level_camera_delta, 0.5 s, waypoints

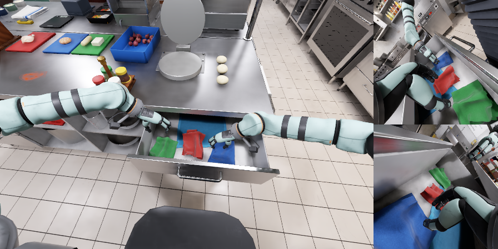R 135 585 285, -1 100 0, -99 -1 11, 35, tips 13 16 104, 18 63 105, 4 64 105. L -121 473 303, 4 100 -1, -100 4 2, 54, tips 13 -6 104, 18 -73 105, 3 -73 105. Base. Head 6 46. Camera 1324, -1 82 57, 100 2 0

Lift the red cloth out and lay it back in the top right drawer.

R479494501499500500503t500498500i500501500m500501500 L500500500500500500501t500500500i500499500 B500500500 E501500
